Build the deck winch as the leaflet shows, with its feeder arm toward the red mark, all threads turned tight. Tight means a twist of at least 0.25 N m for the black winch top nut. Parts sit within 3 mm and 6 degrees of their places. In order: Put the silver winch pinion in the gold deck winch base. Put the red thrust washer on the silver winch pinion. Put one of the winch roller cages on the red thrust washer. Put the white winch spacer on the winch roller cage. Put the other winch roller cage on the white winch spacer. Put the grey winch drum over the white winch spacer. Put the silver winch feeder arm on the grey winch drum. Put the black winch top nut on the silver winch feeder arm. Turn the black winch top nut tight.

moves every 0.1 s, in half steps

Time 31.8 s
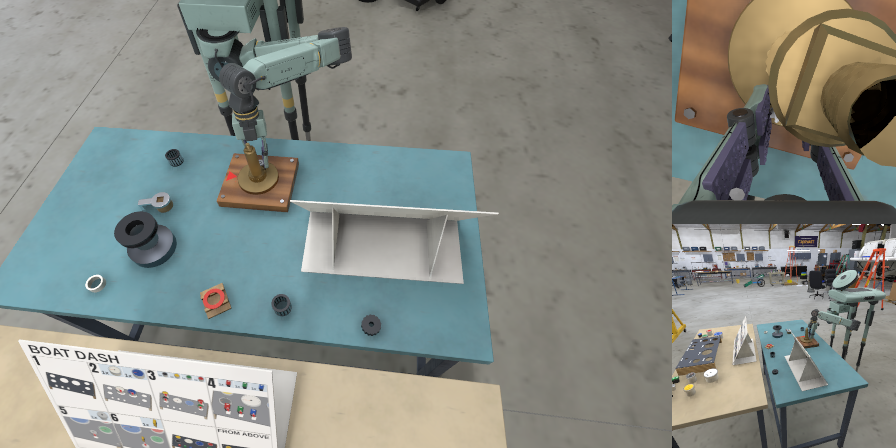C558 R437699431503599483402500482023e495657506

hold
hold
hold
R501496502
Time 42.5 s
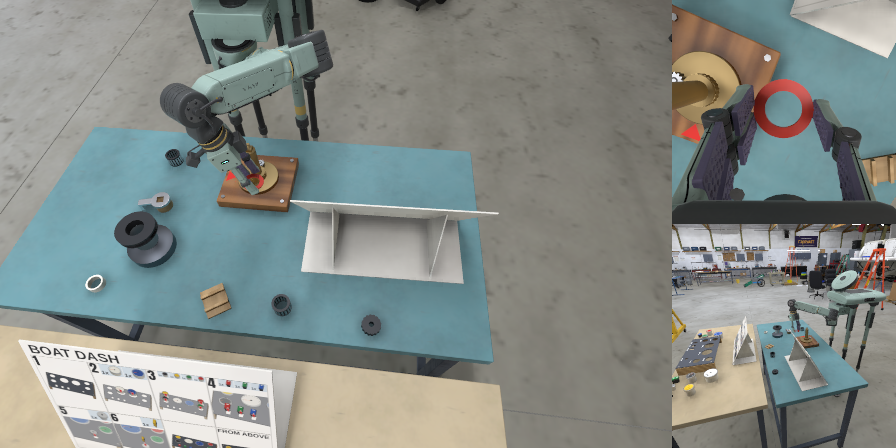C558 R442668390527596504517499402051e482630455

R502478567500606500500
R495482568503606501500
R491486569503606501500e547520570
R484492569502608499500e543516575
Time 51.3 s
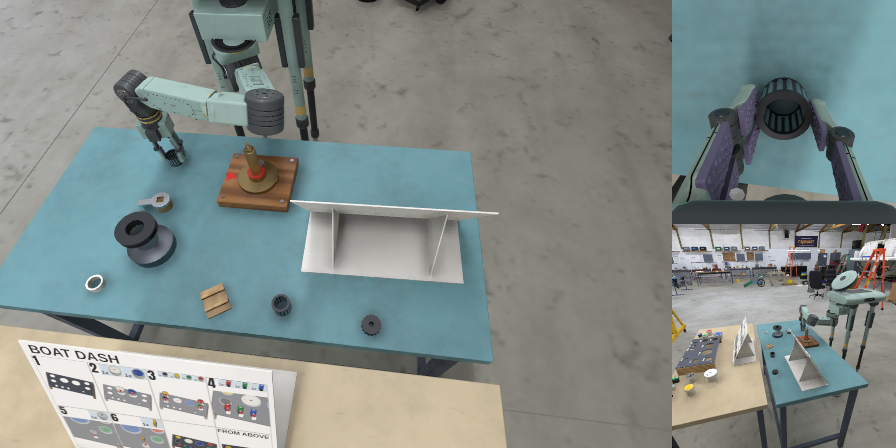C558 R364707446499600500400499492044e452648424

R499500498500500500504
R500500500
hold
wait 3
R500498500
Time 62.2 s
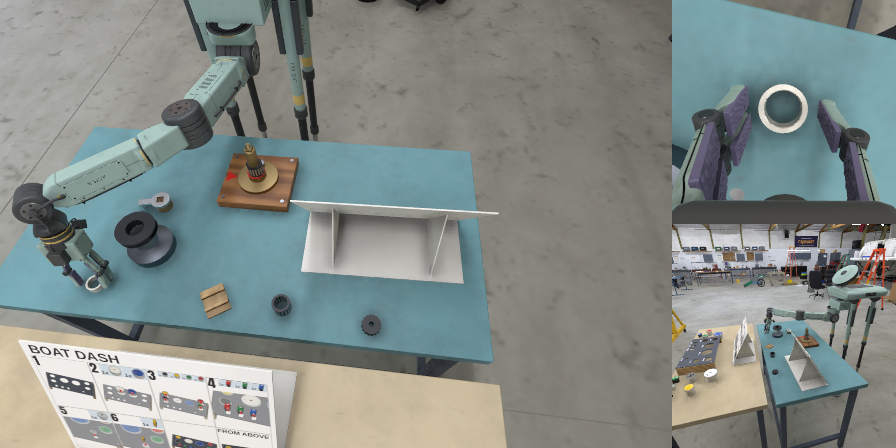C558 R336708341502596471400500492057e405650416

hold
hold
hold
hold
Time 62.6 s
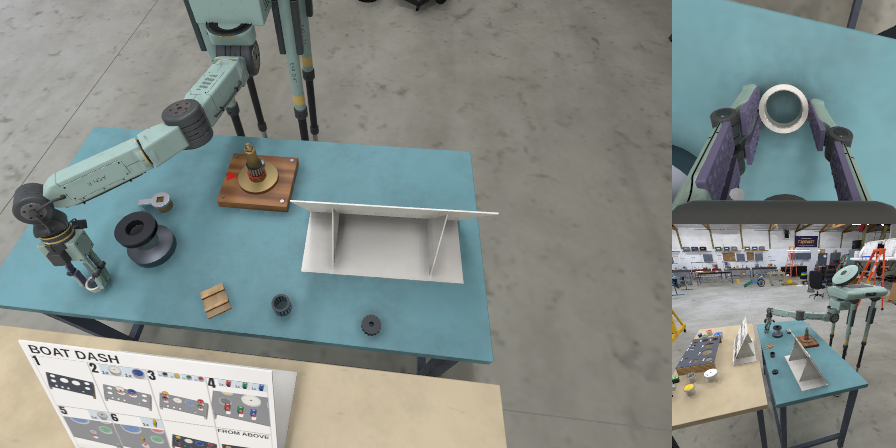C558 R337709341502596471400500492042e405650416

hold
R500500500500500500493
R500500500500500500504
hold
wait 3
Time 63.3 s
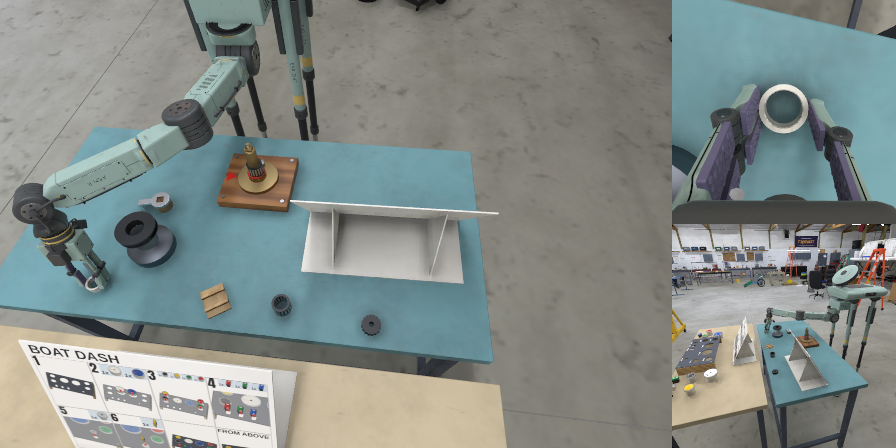C558 R337709341502596471400500492042e405650416

R503476501
R509448503
R530424509
R551414511
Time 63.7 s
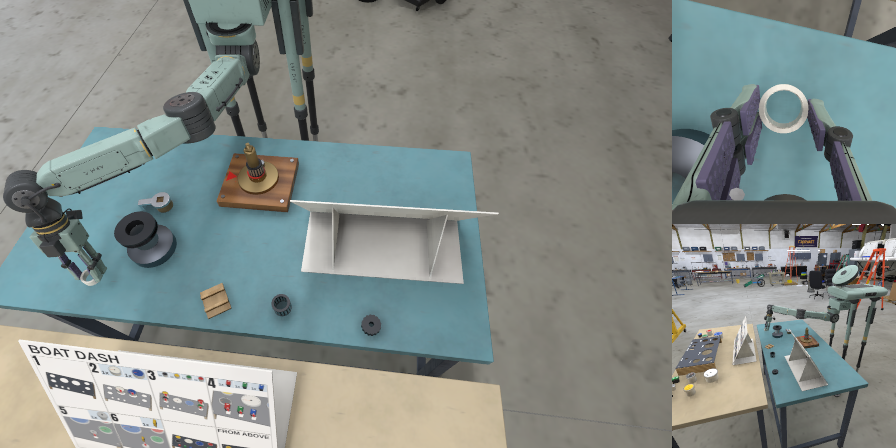C558 R341697342502595470400500492042e408645416

R565412514
R570408518
R572410521
R576412523
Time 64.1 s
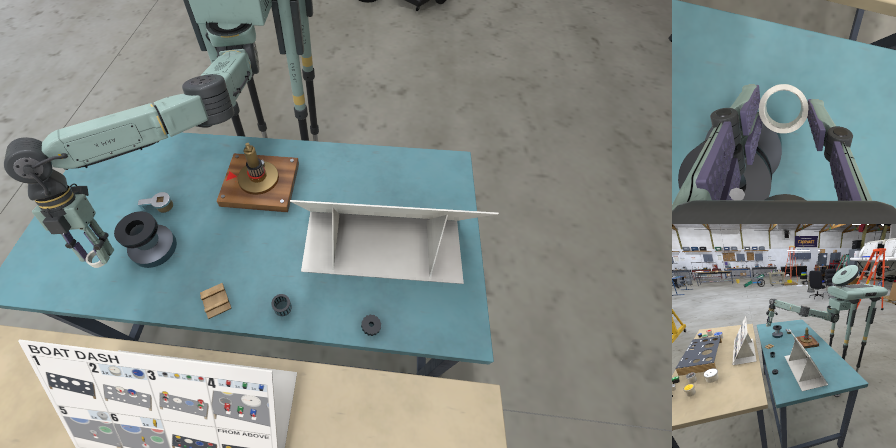C558 R355678346502595470400499492042e423634418

R579418531
R583426540e579470521
R582438550e587482525
R588448559e595482533
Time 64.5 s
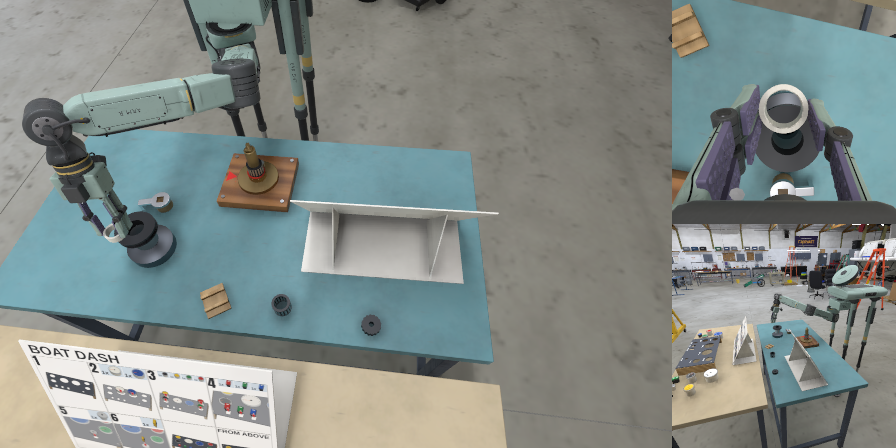C558 R372664355502595470400499492042e440627423

R588462569
R587474574
R585490583
R582498585
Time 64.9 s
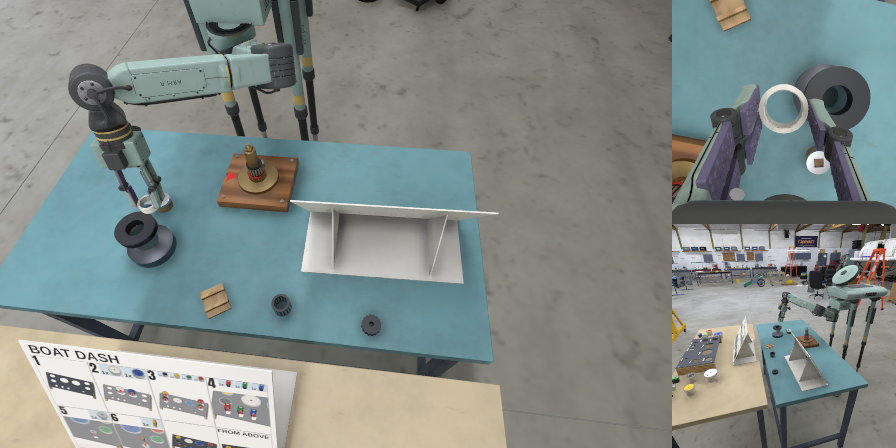C558 R390659371502595469400500492042e461623433

R581504588
R579506589
R579508589
R579508589
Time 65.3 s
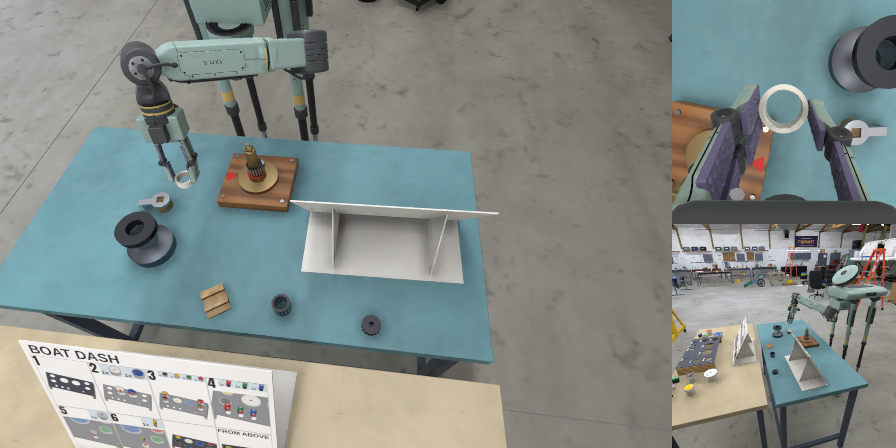C558 R406660389502595469400500492042e480624447

R581506588
R578506587
R578506587503500501500e566518598
R579508589e561522604
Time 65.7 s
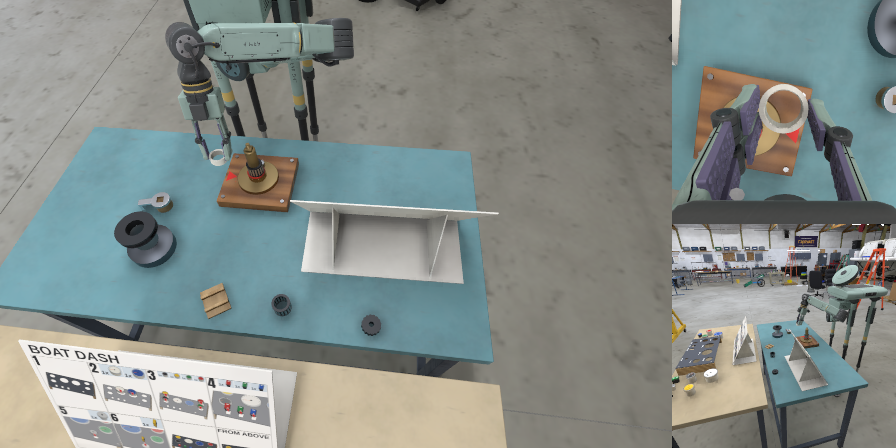C558 R423661407502595469400499492042e495629466

R571506580e550530592
R563506571e541534581
R548504552e525524563
R531504535e513504551
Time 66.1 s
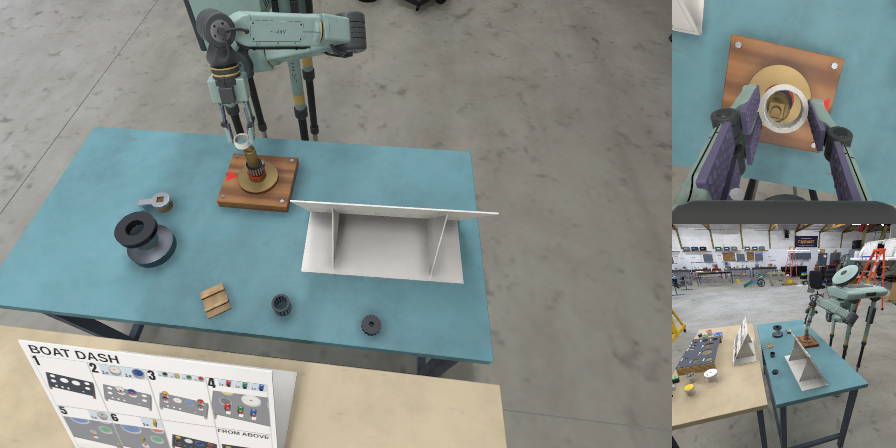C558 R434662420502595470400499492042e504635484

R516502516e504494531
hold
hold
hold
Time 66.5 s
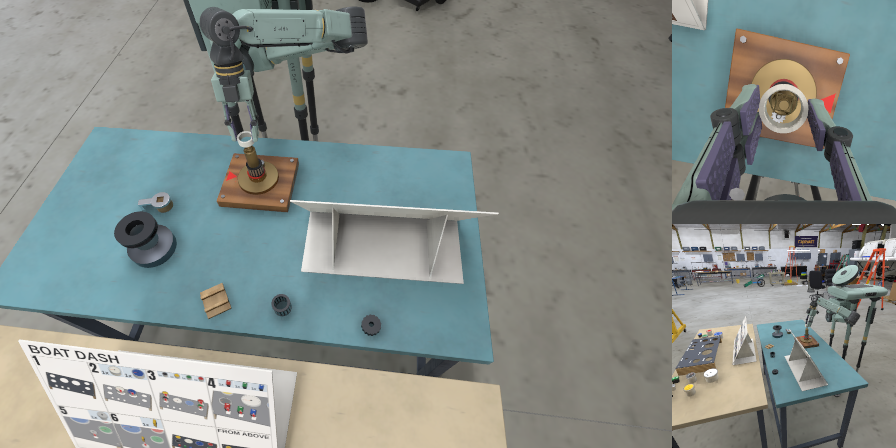C558 R436663422502596471400500492042e505634488

R500520500
R500538500503500501500
R500540500
R500530500500500500500
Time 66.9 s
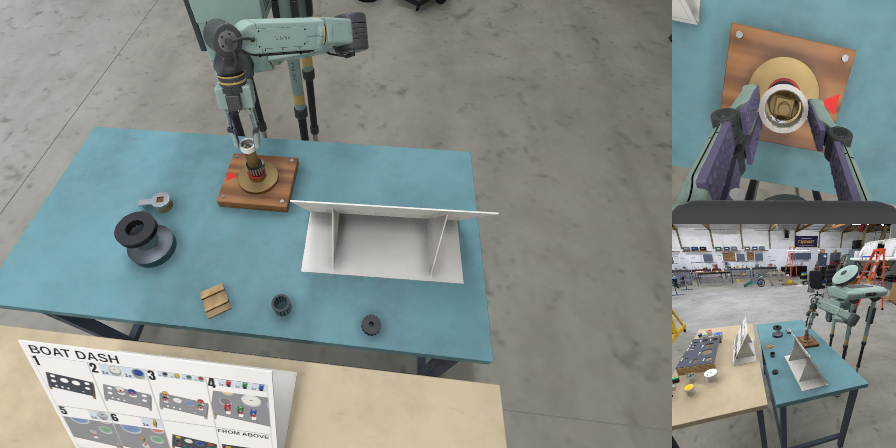C558 R436669421502596472400499492042e506637487

R499528503
R501530502
R500544500
R500556500
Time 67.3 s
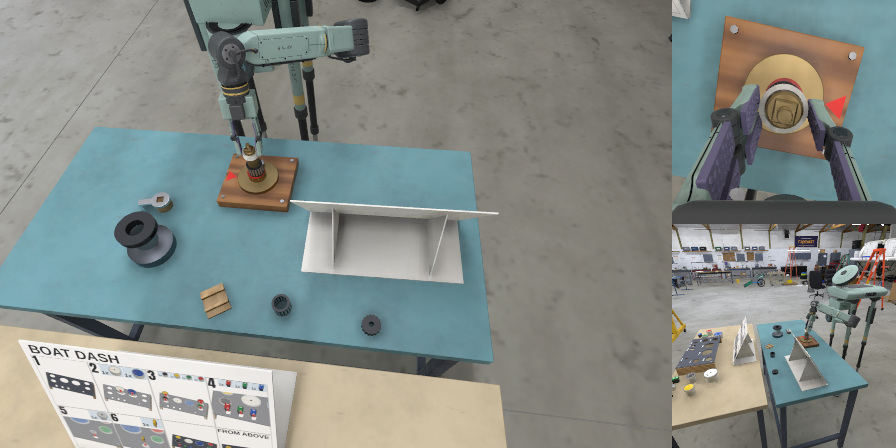C558 R436677422502596472400499492042e507641488

R500550500
R500536500
R500520500
hold
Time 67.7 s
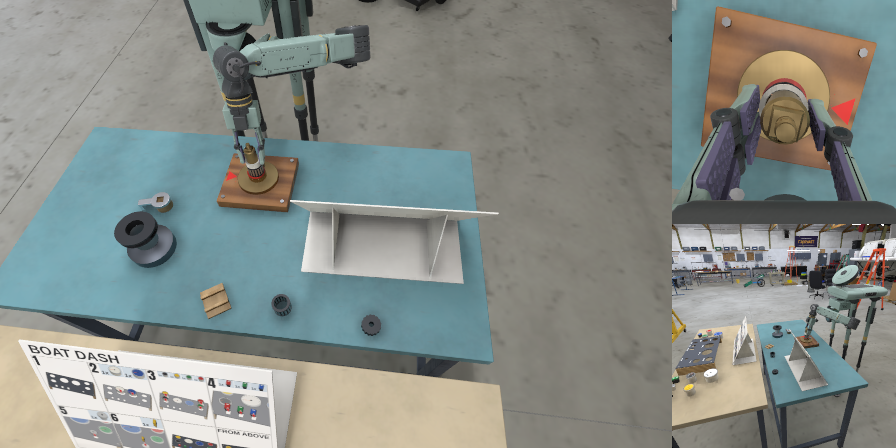C558 R436684422502596471400499492042e508645488

hold
hold
R500500500500500500512
hold
hold
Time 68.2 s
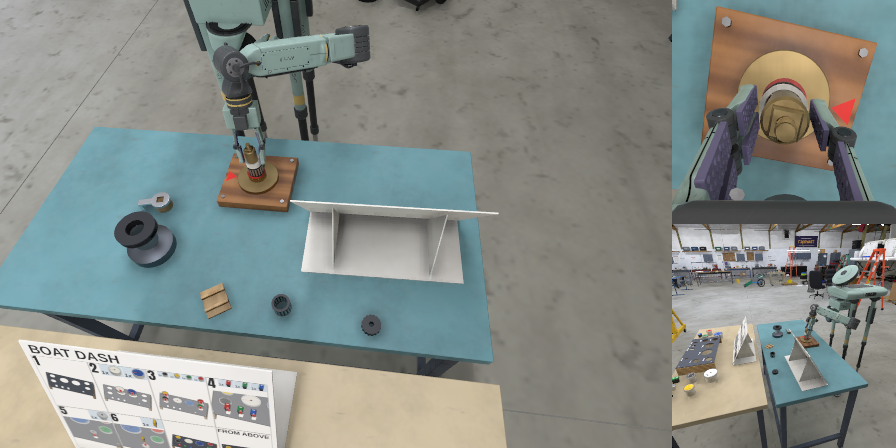C558 R436684422502596471400499492050e508645488

hold
hold
hold
R500486500
R500464500
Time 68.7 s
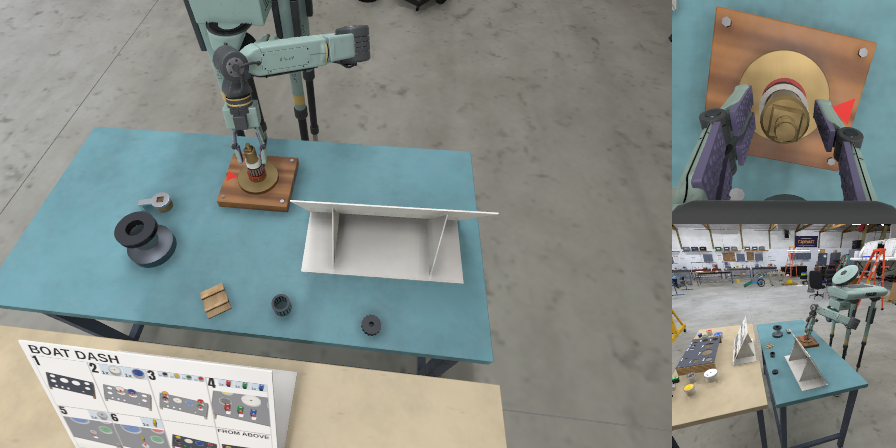C558 R436683422502596471400499492054e508645488

R500436500
R500414500
R498410482500496500513e483444485
R496430452500490500500e475444466
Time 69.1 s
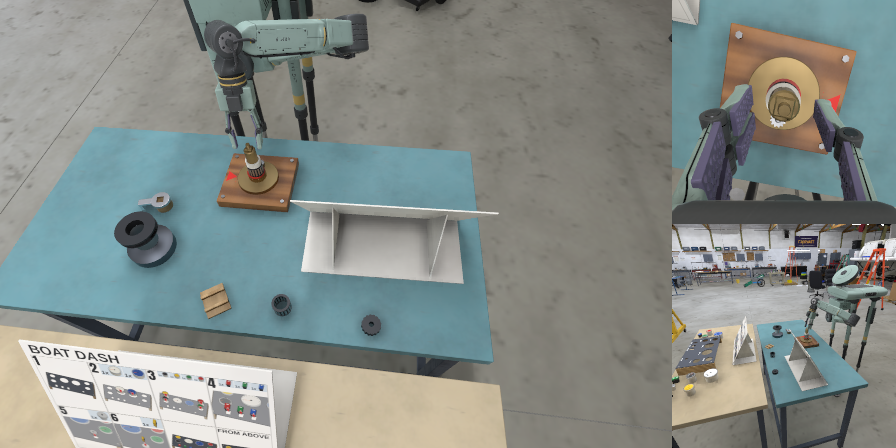C558 R436667421502596471400499491054e505636487

R497452420500484500500e469450446
R496474399500480500500e464458433
R495488390500478500500
R496494387499478498500
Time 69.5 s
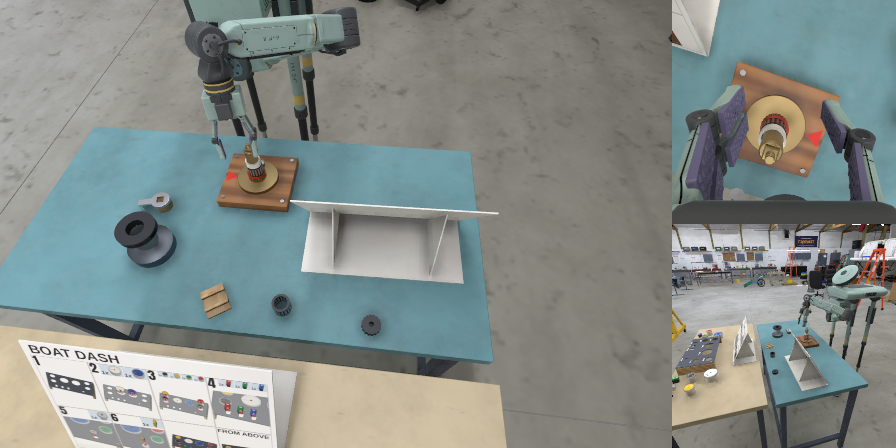C558 R435660401505596473402499478067e498627473

R500498386497478499500
R505504386497476499500
R512514386497476499500
R517524389497476499500
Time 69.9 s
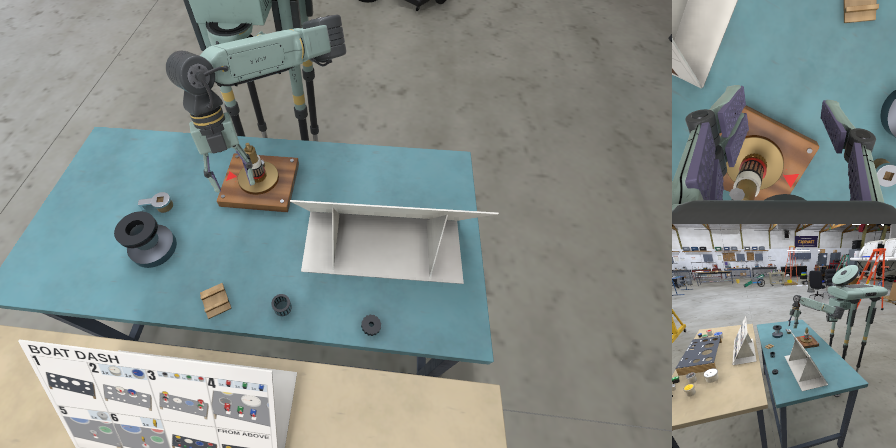C558 R435661378510596474407500462067e488624458

R525534394497476499500
R530544398496476498500
R534552404496476498500
R540560410497476499500
